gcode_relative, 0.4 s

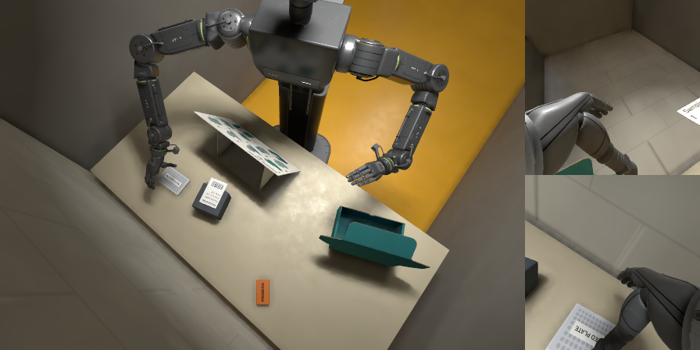R 509 -416 106, 14 20 -97, 94 -34 7, 81, tips 13 -24 96, 18 102 96, 3 103 97, -11 103 94, -24 98 78. L 356 284 280, 64 -69 -34, -32 17 -93, 81, tips 12 10 103, 18 -88 105, 3 -89 106, -10 -90 103, -24 -88 86. Base. Camera 759 168 1264, -31 -16 -94, -32 94 -6

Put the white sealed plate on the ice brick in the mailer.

T1 G91 G1 X0.1 Y0.4 Z-15.2
T2 G91 G1 X0.4 Y0.0 Z-0.1
